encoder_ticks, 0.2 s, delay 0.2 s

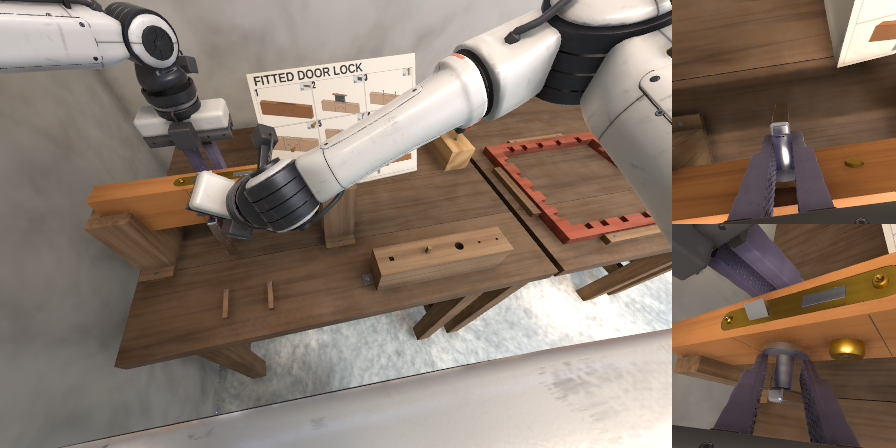R joints 103 8 -113 110 -141 46 143, 470 155 160, 53 56 -64, 3 -77 -64, 35. L joints 110 24 -119 75 113 -75 46, 557 161 148, 2 0 -100, 4 -100 0, 17. Torso joints 359. Base. Head -10 53. Camera 143 -12 519, 59 -10 -80, -17 -99 0
3223,2134,762,3299,439,2573,3677,35,3299,2318,691,2902,3334,1198,2569,17,359,0,0,2048,1938,2653

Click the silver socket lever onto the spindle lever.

3219,2132,765,3299,429,2594,3689,35,3298,2300,675,2869,3359,1195,2545,1,359,0,0,2048,1939,2652
